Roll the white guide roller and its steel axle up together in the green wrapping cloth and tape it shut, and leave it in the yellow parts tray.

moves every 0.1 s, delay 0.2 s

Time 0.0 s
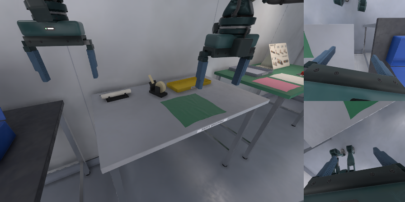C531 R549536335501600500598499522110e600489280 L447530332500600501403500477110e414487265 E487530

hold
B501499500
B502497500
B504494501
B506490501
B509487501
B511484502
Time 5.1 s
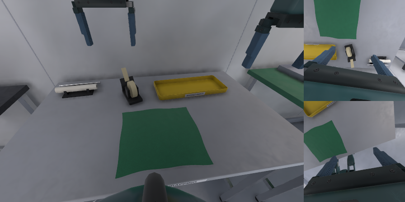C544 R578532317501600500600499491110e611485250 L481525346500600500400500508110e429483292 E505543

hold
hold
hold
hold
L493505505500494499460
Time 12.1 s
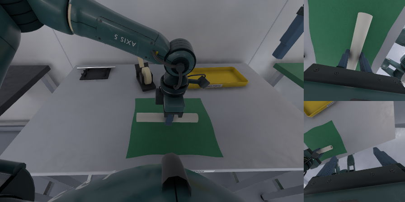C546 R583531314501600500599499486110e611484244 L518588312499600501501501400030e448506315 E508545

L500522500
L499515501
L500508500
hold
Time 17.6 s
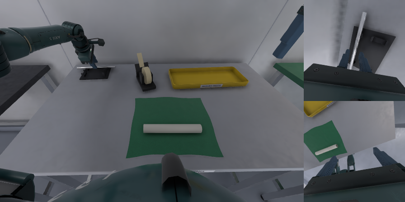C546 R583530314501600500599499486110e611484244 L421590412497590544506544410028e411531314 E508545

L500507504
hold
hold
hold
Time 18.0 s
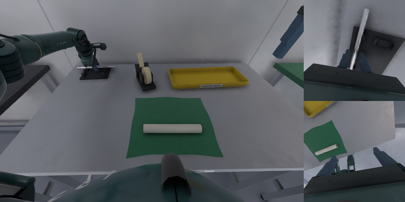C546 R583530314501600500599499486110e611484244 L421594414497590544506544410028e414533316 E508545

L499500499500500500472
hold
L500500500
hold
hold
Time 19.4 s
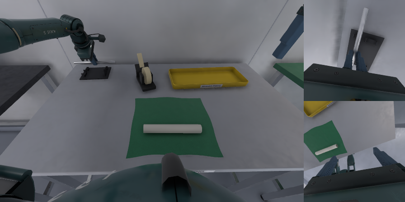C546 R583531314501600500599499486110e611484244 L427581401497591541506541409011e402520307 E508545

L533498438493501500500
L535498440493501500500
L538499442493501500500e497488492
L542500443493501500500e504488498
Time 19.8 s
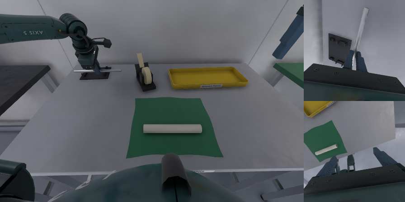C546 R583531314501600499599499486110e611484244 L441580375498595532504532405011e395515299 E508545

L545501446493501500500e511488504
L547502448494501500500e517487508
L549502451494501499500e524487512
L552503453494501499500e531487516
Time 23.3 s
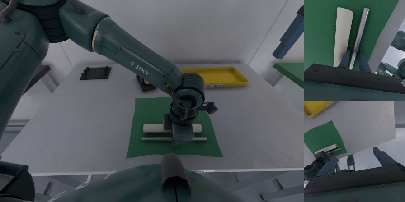C546 R583531314501600500599499486110e611484244 L521598302500600500500500400026e455509316 E508545

L470479489
L449488481
L440497478
L442504479e452493490
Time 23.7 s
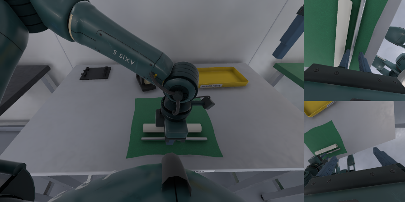C546 R583531314500600500599499486110e611484244 L509590298500600501500501400026e443504314 E508545

L461516486
L481523493
L494517497
hold
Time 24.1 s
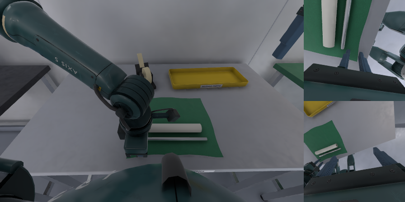C546 R583531314501600500599499486110e611484244 L492595291501600501500501400026e430504313 E508545

L499500500
hold
hold
R502500499500501500500
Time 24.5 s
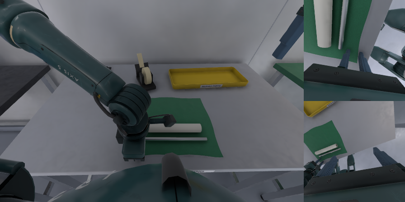C546 R583531314501600500599499486110e611484244 L491597291500600500500500400026e430505313 E508545

R505500498500503500500
R510500496501506500500
R515501494501509500500
R520502491502512501500
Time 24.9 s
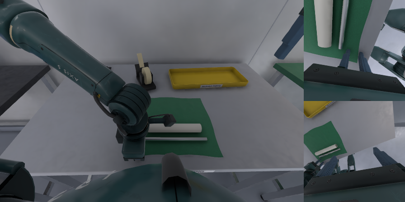C546 R585531313501600500598499482110e612484243 L491597291500600500500500400026e430505313 E508545

R523503489502515501500e509506480
R526505486501518501500e509507477
R528507484501520502500e511511476
R529511482501522503500e514516474
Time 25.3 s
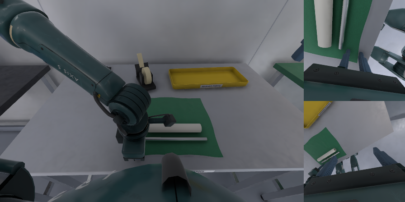C546 R595532308500600503592501461110e616487235 L491597291500600500500500400026e430505313 E508545

R528514481501523504500e515519474
R525518480500523505500e515523475
R522522480500523506500e515527476
R517526482499523507500
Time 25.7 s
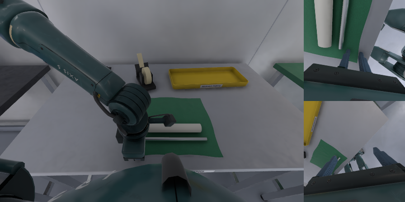C546 R607538300495600505573507432110e623496224 L491597291500600500500500400026e430505313 E508545

R512530484498523508500
R505533487497522509500e515537487
R497535491496520510500e515541492
R490536495495518510500e513541498
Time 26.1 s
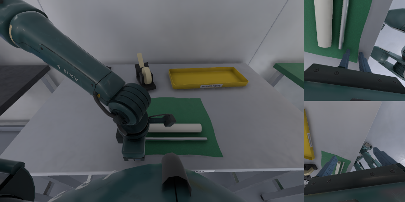C546 R612551293485599507545513412110e630511216 L491597291500600500500500400026e430505313 E508545

R482536499495516509500e511540504
R475534502494514508500e510540511
R469530505494511507500e509539518
R464527507494509505500e508535523
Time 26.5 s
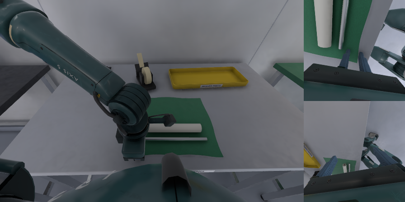C546 R605566292473596505520511403110e635528217 L491596291500600500500500400026e430505313 E508545

R461522508494507503500e504531528
R459519508494506502500e503527533
R459515507495504500500e500519535
R459512506496502498500e498512537
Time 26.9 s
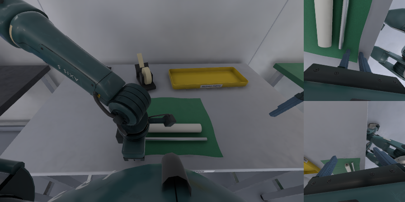C546 R588577295468595500509502400110e636542229 L491597291500600500500500400026e430505313 E508545

R461509504497502496500e497505536
R464507502497502495500e495500536
R468506500498501493500e493496536
R472505498499501492500e492494534
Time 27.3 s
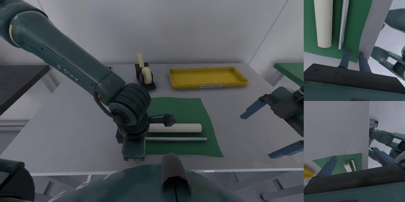C546 R572580297473596496505497400110e635545245 L491596291500600500500500400026e430504313 E508545

R477504497500501492500e492491529
R482503497501501492500e491488526
R485503497502501492500e491487524
R488503497502502492500e491487520
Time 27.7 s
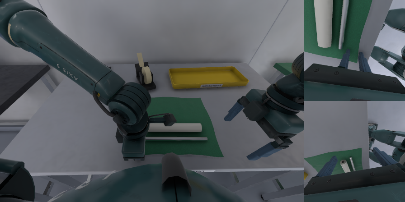C546 R561582296485599495504496400110e631541258 L491596291500600500500500400026e430504313 E508545

R492502497502502493500e492487516
R494502498502501494500e493487513
R496502498501501495500e495490510
R497501498501501496500e495492508
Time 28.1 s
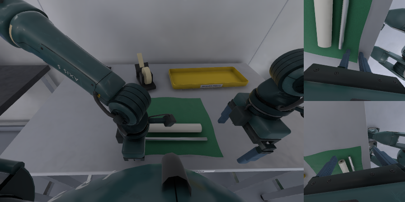C546 R557583295495600499501499400110e628535266 L491597291500600500500500400026e430504313 E508545

R499500499501500497500
R499500500
hold
hold
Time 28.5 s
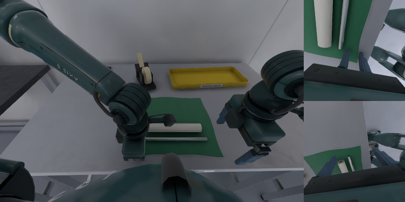C546 R556583294500600500501500400110e626533268 L491596291500600500500500400026e430504313 E508545

hold
R490510494500500500460
R480521490500501500460
R481528491500500500460
R488530494500500500460
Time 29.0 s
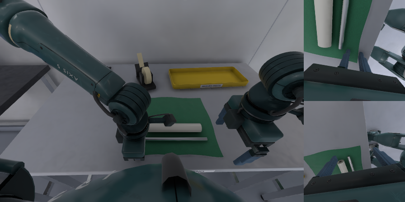C546 R553586293500600500501500400099e624535272 L491596291500600500500500400026e430504313 E508545

R495519497500500500460
R499506499500500500460
R500502500499500501464
hold
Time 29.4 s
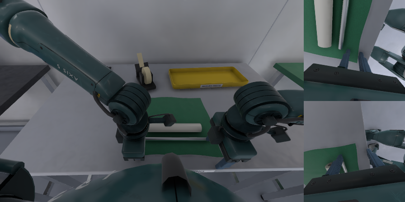C546 R549596291500600500500500400063e622539275 L491596291500600500500500400026e430504313 E508545

R500500500500500500500
R500499500
hold
hold
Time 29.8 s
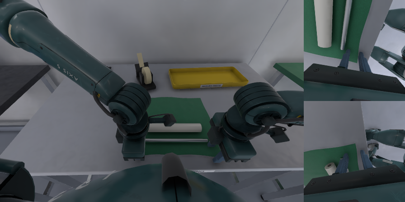C546 R549596291500600500500500400032e622539275 L491596291500600500500500400026e430504313 E508545

R500501501 L500501500500499501506
R499503502 L500503500
R499505503 L500505500
R500507502 L500506500
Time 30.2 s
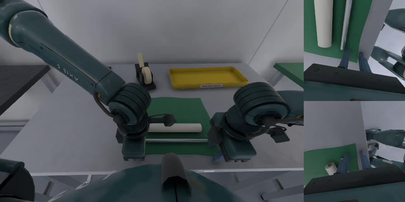C546 R549596291500600500500500400032e622539275 L491597291499600500501500400032e430504313 E508545

R500507500 L500506500
R500506500 L500506500
R500505500 L500505500
L500504500
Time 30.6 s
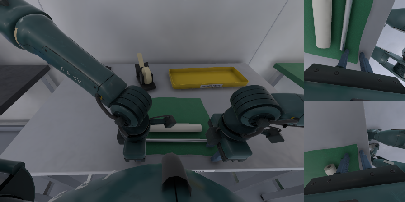C546 R549598292500600500500500400032e622540276 L491598291499600501501501400032e431505314 E508545

R500504500 L500503500
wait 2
R500504499499500500468 L500503499499500500468
R500504498 L500503498
L499503497
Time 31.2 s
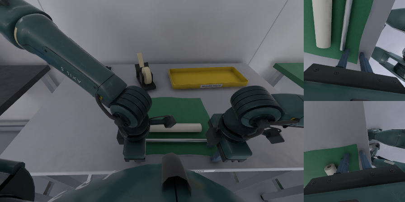C546 R549598292500600501500501400032e622540276 L491598291499600501501501400032e431505314 E508545

R501504496
R501504496 L499503497
R501504496 L500503497
R501504496 L500503497
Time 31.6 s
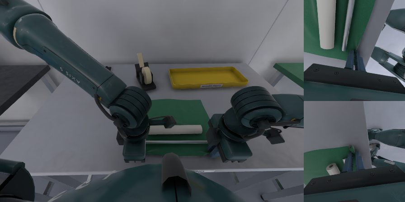C546 R549598291500600501500501400002e622540275 L491598291500600501501501400002e431505314 E508545

L499503497
hold
R501504497
hold
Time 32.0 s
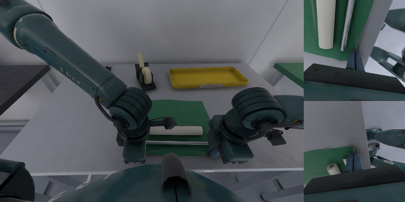C546 R549598291500600501500501400002e622540275 L491598290500600501501501400002e431505314 E508545

hold
hold
R501499490496499499500 L499499490495501500500
R501495482491499499500 L499495481490501500500
